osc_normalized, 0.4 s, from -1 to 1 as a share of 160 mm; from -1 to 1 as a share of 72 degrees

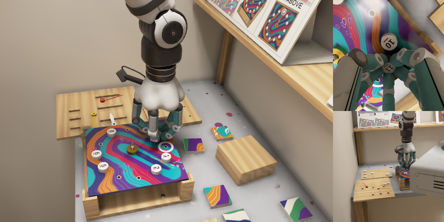R 416 -327 80, 0 0 -100, 43 -90 0, 16, tips 0 -16 146, 16 -5 144, 10 13 146, -9 13 146, -15 -5 146. Base. Camera -54 -497 510, 77 25 -59, 35 -94 5

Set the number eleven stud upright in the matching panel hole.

[-0.001, 0.006, -0.004, 0.000, 0.000, 0.000, 0.74, 0.000, -0.042, 0.014, 0.031, -0.007, 0.010, 0.032, 0.038, 0.020, -0.021, 0.029, 0.012, -0.040, -0.015, 0.013, 0.000, 0.000, 0.000]
